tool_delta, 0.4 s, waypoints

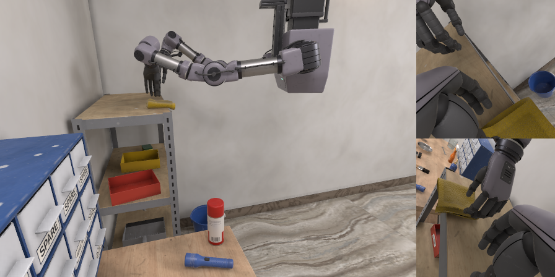R -260 91 1295, -8 100 -2, -34 -5 -94, 32, tips 15 23 125, 23 70 125, 5 71 125, -13 70 122, -33 71 109. L -250 138 1132, 4 99 -16, 22 -16 -96, 41, tips 15 -19 124, 23 -75 125, 5 -75 125, -13 -74 122, -34 -75 109. Base. Camera 1492, -1 31 95, 100 2 0

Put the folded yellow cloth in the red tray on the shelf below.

R500500500500500500501t500500500i500500500r500500500l500500500 L497517464515502496501t500500500i500500500m500501500r500500500l500500500 B500500500
